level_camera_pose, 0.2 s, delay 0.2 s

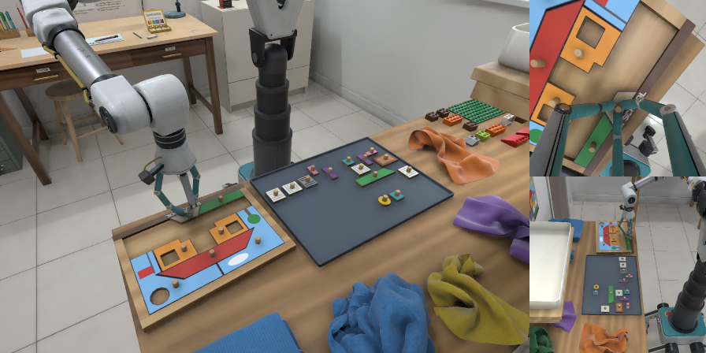R -190 537 519, -2 100 1, -56 -2 83, 7, tips 0 -10 198, 9 5 199, -8 4 199. Base. Camera 1288, -1 64 77, 100 1 0
R452634380498600501444498583007t500500500i500500500m500500500 B500500500

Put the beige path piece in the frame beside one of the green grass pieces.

R452632380498600501444498583011t500498500i501501500m499501500
